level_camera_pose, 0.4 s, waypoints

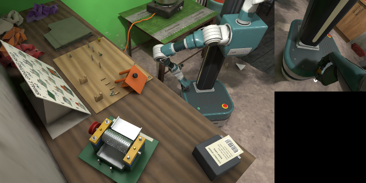R 395 1290 1104, 1 100 1, 86 0 -51, 12, tips 15 31 124, 24 57 125, 6 60 125, -10 42 58, -21 41 53. Base. Camera 1556, -1 77 64, 100 2 0
R599823526501600501586500449012t500500500i500500500m500500500r500500500l500500500 B500500500

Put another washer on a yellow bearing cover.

R598823526501600501586500449000t500506499i499497499m500496499r500500499
